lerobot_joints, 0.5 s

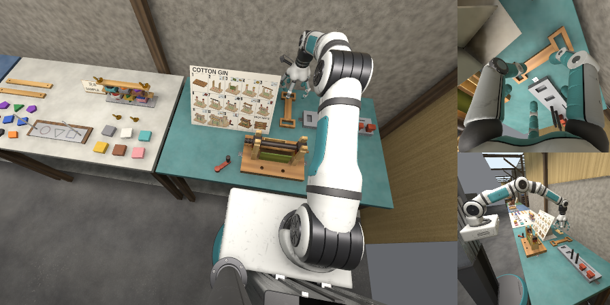R joints 0 64 57 0 60 90, 762 -2 963, -1 0 -100, 0 -100 0, 93, tips 0 -33 146, 51 -17 147, 38 53 147, -39 53 146, -51 -16 147. Torso joints 798. Base. Camera 5 197 1723, 43 7 -90, 16 -99 0
{"j1.pos": 0.2, "j2.pos": 63.5, "j3.pos": 57.1, "j4.pos": 0.0, "j5.pos": 59.7, "j6.pos": 89.7, "grip.pos": 59, "thumb_x.pos": 0.0, "thumb_y.pos": -32.5, "thumb_z.pos": 146.4, "index_x.pos": 51.0, "index_y.pos": -16.5, "index_z.pos": 146.7, "middle_x.pos": 38.4, "middle_y.pos": 52.7, "middle_z.pos": 146.8, "ring_x.pos": -38.5, "ring_y.pos": 53.2, "ring_z.pos": 146.5, "little_x.pos": -50.6, "little_y.pos": -16.4, "little_z.pos": 146.7, "t1.pos": 798.4, "forward.pos": 0.0, "left.pos": 0.0, "turn_left.pos": 0.0}

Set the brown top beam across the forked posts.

{"j1.pos": 0.1, "j2.pos": 72.7, "j3.pos": 53.2, "j4.pos": 0.0, "j5.pos": 53.9, "j6.pos": 89.8, "grip.pos": 59, "thumb_x.pos": 0.0, "thumb_y.pos": -32.5, "thumb_z.pos": 146.4, "index_x.pos": 50.9, "index_y.pos": -16.1, "index_z.pos": 146.7, "middle_x.pos": 38.6, "middle_y.pos": 52.9, "middle_z.pos": 146.8, "ring_x.pos": -38.7, "ring_y.pos": 53.2, "ring_z.pos": 146.4, "little_x.pos": -50.1, "little_y.pos": -16.5, "little_z.pos": 147.0, "t1.pos": 798.5, "forward.pos": 0.0, "left.pos": 0.0, "turn_left.pos": 0.0}
